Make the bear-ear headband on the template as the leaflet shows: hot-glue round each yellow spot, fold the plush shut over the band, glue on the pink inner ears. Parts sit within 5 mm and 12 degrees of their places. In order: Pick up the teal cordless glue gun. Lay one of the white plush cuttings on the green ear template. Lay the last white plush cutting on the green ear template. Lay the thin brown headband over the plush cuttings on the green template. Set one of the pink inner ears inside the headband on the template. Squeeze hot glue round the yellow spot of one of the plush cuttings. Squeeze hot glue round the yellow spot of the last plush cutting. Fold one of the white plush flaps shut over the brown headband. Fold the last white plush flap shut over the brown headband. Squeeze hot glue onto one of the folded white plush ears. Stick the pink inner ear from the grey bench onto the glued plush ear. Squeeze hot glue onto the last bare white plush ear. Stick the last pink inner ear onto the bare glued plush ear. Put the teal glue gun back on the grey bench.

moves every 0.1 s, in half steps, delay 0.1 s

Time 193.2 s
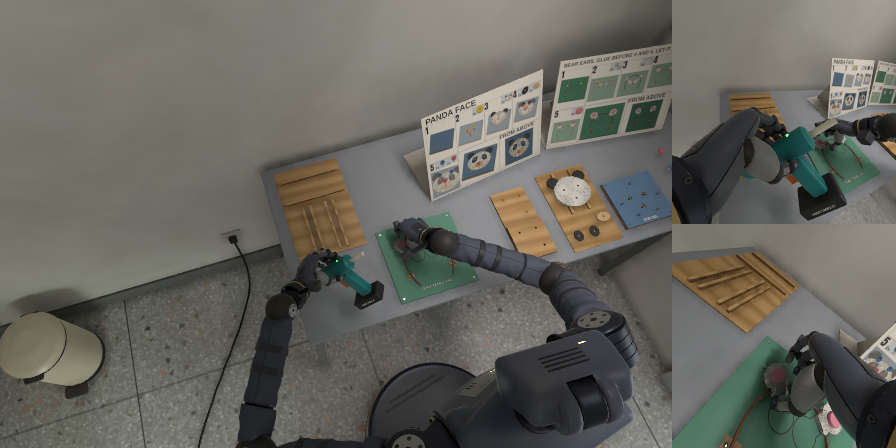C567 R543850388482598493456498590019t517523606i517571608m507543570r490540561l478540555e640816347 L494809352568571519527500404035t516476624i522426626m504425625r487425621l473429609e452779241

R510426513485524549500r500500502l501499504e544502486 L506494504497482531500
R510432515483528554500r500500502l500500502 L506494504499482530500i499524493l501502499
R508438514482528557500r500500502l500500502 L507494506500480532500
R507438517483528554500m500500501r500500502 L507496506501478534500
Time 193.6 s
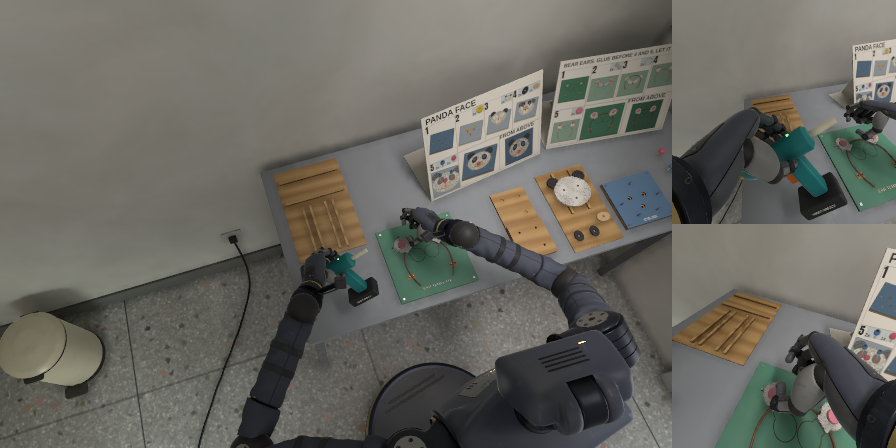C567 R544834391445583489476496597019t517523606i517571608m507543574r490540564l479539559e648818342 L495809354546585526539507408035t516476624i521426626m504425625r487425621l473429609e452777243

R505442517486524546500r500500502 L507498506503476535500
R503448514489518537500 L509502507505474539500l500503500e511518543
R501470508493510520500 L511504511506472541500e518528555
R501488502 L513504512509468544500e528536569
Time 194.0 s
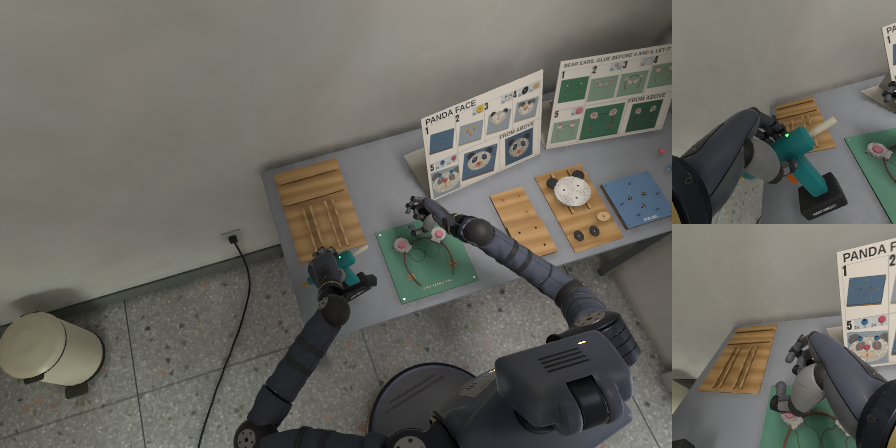C567 R544823394424565492490500599019t517523606i517571608m507543574r490540566l479539560e650821336 L495809356515592536552523418035t516476624i521426626m504425625r487425621l473429609e454781252

L516508513510464546500e536542578
L516510513512462545500e544542583
L513510510511466537500e544536573
L510510504509472529500e537528554
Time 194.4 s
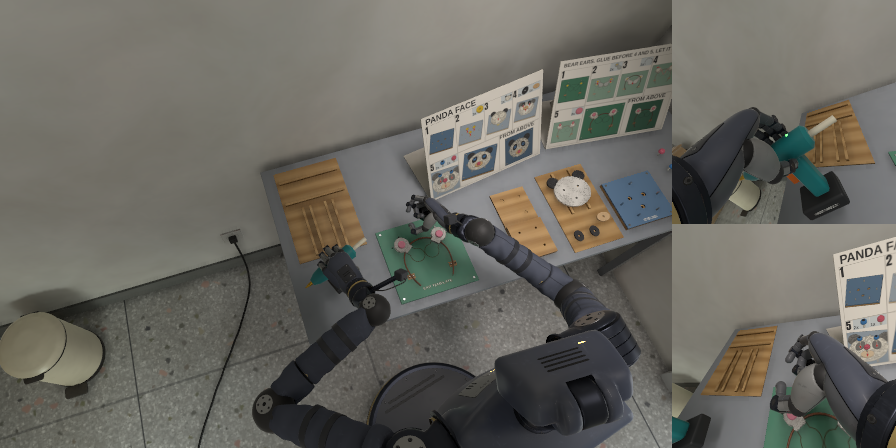C567 R544823394424565492490500599019t517523606i517571608m507543574r490540566l479539560e650821336 L497811359477588543560547436035t517476624i521426626m504425626r487425621l473430609e462790268

L504506500505484517500
L502502499502494506500r500505499l500501500
hold
L501500497498500501500
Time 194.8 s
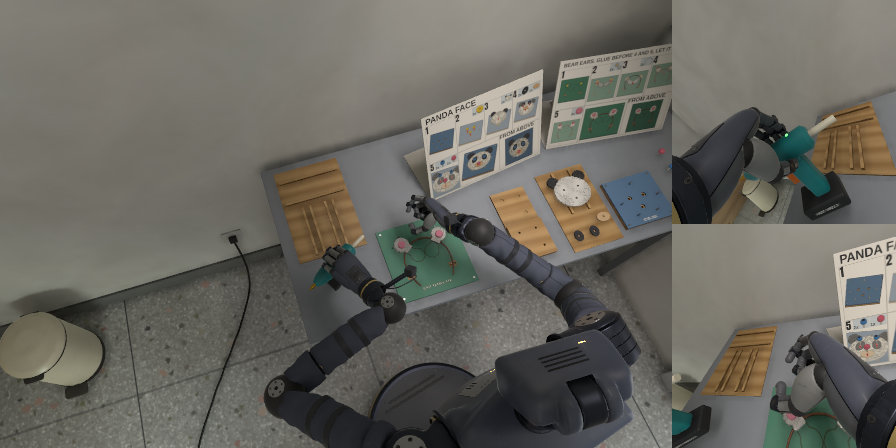C567 R544823394424565492490500599019t517523606i517571608m507543574r490540566l479539560e650821336 L497812359468584543561553442035t517476624i521426626m504425626r487425621l473430609e465792271

L502498499
hold
hold
R500500500 Lt502459482r501505499l499500500
L499506498500500504500
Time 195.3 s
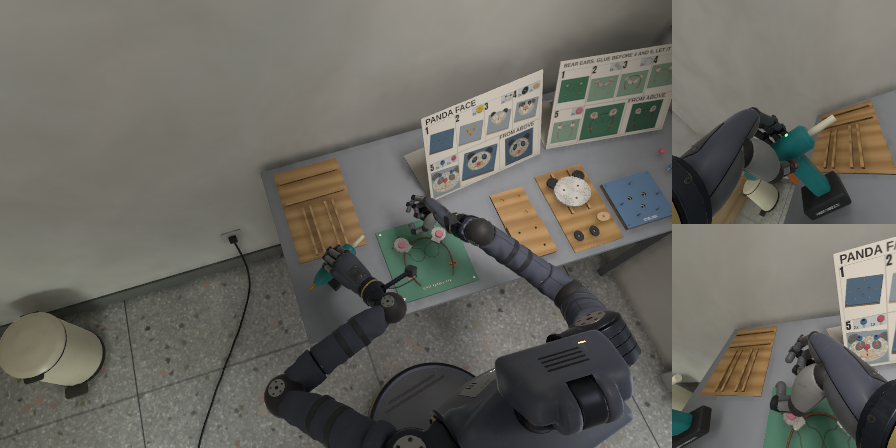C567 R544823394424565492490500599019t517523606i517571608m507543574r490540566l479539560e650821336 L497812359468585543561553441035t517476624i521426626m504425626r487425621l473430609e465792272

L499520498493500509500
L499532498491500510500
L499538498494500507500
L501540497497500503500
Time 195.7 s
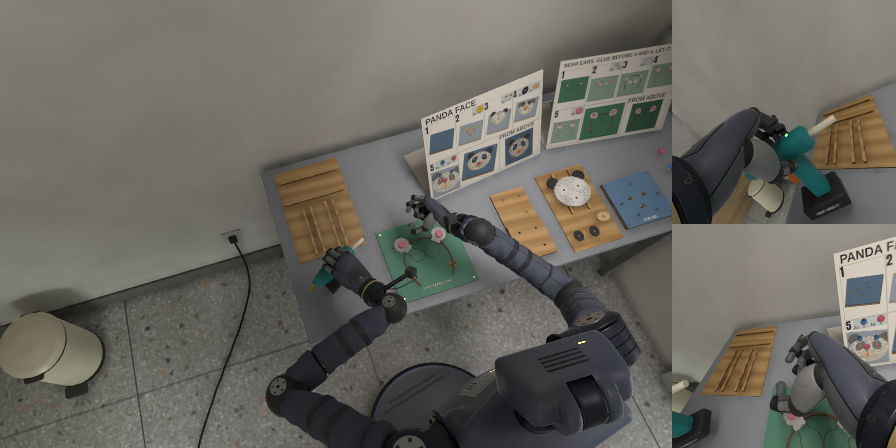C567 R544823394424565492490500599019t517523606i517571608m507543574r490540566l479539560e649821336 L496817359463584539558554439036t516476624i521426626m504425626r487425621l472430609e467794272

L499538498e506510498
L502532499t501459482l501500500
L500522500
L502514499
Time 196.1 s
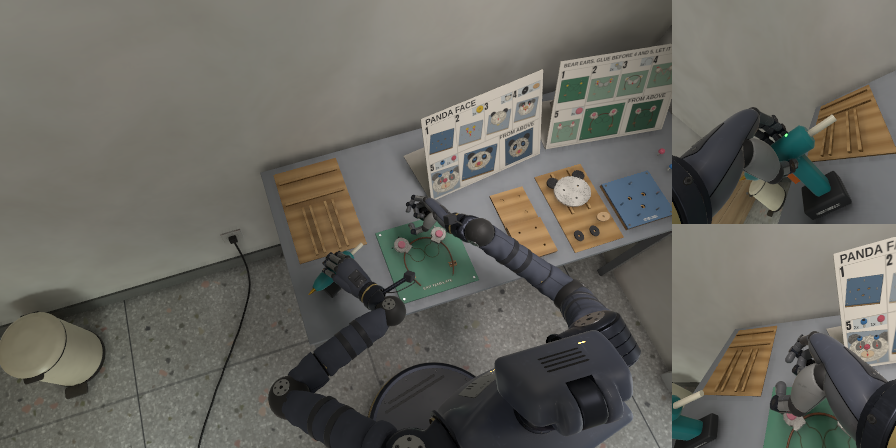C567 R544823394424565492490500599019t517523606i517571608m507543574r490540566l479539560e649821336 L496825359462584538558554439036t516476624i521426626m504425626r487425621l473430609e468796271

Lm501510497l501502500
hold
hold
hold
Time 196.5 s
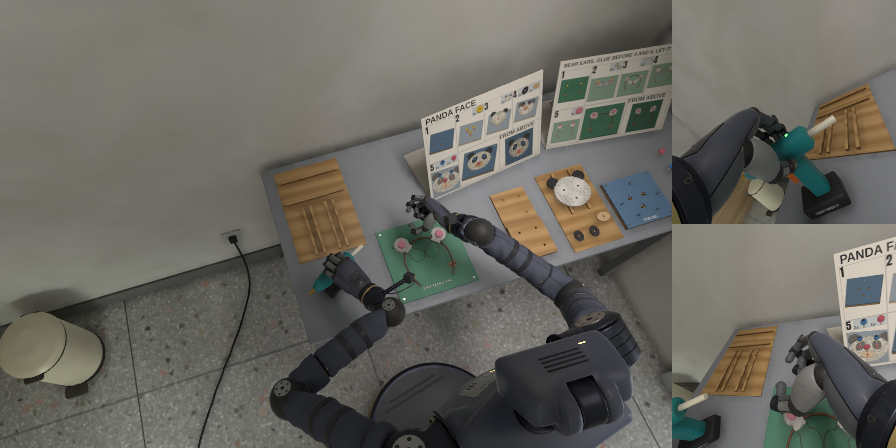C567 R544823394424565492490500599019t517523606i517571608m507543574r490540566l479539560e649821336 L496826359462584539558554439036t516476624i521426626m505425626r487425622l473430609e468797271

L500502500t500478494i499513498m500505499r500503500l500501500
Lt500501500i500501500m500501500r500501500l499500500
Lt500501500i500499500m500499500r500499500l500498500
Lt500502500i500497500m500497500r500497500l500497500
Lt500503500i500496500m500496500r500496500l501496500
Lt500511499i500493499m500492499r500492500l500492500
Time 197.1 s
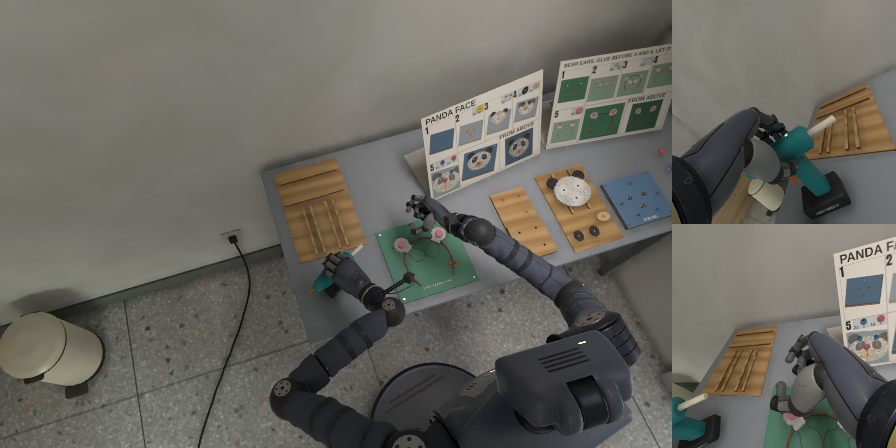C567 R544823394424565492490500599019t517523606i517571608m507543574r490540566l479539560e649821336 L496826359462584538558554439042t516479625i521422626m505421626r487422622l473427609e468797271

Lt500517499i500485499m500485499r500485500l500484500
Lt499518500i500485500m500484500r500483500l499482499
Lt499511500i500492500m499492500r500491500
Li500499500m499500500r500499500
